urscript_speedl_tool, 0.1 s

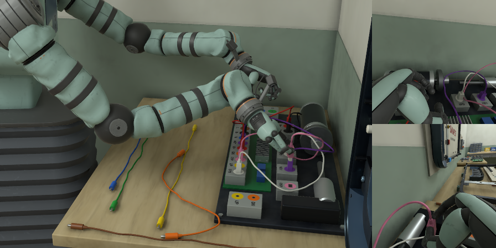R 240 519 1044, 75 65 -10, -12 -1 -99, 6, tips 13 24 92, 15 47 94, 5 38 52. L 211 499 1301, 1 67 -75, -99 -9 -9, 12, tips 14 -23 91, 14 -57 92, 5 -36 62. Base. Camera 1484, 0 40 92, 100 -1 0

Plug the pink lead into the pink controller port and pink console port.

speedl(in_tool([-0.120, 0.037, 0.132, -0.03, 0.08, 0.02]), a=5) # right
rq_move(255) # right
set_thumb([0.000, 0.000, 0.000]) # right
set_index([0.000, 0.000, 0.000]) # right
set_middle([0.000, 0.000, 0.000]) # right
speedl(in_tool([-0.003, -0.009, 0.012, -0.33, 0.08, 0.32]), a=5) # left
rq_move(218) # left
set_thumb([0.000, 0.000, 0.000]) # left
set_index([0.000, 0.000, 0.000]) # left
set_middle([0.000, 0.000, 0.000]) # left
set_base([0.000, 0.000, 0.00])
